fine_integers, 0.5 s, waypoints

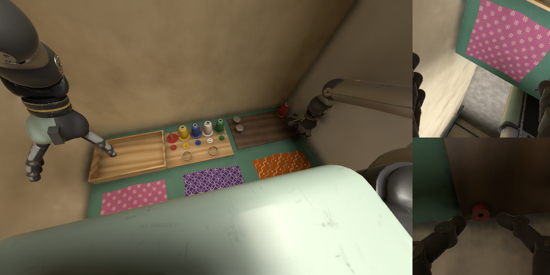R 422 -619 836, 3 -24 -97, 100 0 3, 33, tips 0 -26 145, 23 102 129, 0 24 147, -23 99 132. L 314 287 1148, -31 29 -91, 25 -89 -37, 126, tips 0 76 145, 23 -74 147, 0 -74 147, -23 -74 147. Base. Head -12 60. Camera 117 -15 1489, 49 -10 -87, -21 -98 0
42201,-61898,83588,20781,20802,-2164,3303,0,-2625,14468,2303,10248,12911,0,2448,14670,-2303,9943,13201,31383,28723,114827,-27346,-4326,3727,12610,0,7573,14487,2303,-7403,14656,0,-7403,14656,-2303,-7404,14656,0,0,0,-2090,10457

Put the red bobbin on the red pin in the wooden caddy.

42157,-61856,82757,20757,20766,-2110,3323,0,-2672,14470,2303,10212,12905,0,2441,14652,-2303,10234,12921,31405,28722,114823,-27352,-4325,3729,12610,0,7573,14486,2303,-7403,14656,0,-7403,14656,-2303,-7404,14656,-1,1,0,-2085,10449
